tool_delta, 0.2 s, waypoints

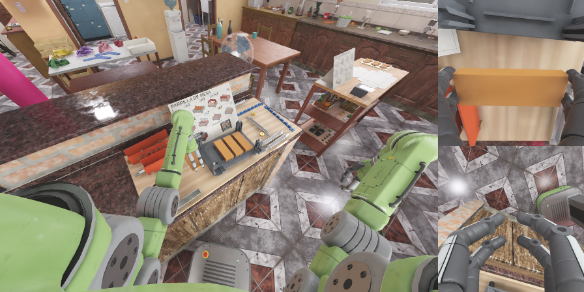R 522 559 246, 0 100 0, -49 0 -87, 16, tips 18 -16 147, 18 16 147, -18 16 147, -18 -16 147. L -143 631 435, 0 100 0, 56 0 -83, 126, tips 18 80 143, 18 -81 142, -18 -81 142, -18 80 142. Base. Camera 1673, 0 78 63, 100 0 0

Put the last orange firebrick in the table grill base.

R500499500500500500499t500500500i500500500m500500500r500500500 L530503455500500502500t500471507i500546509m500545509r500454508 B500500500
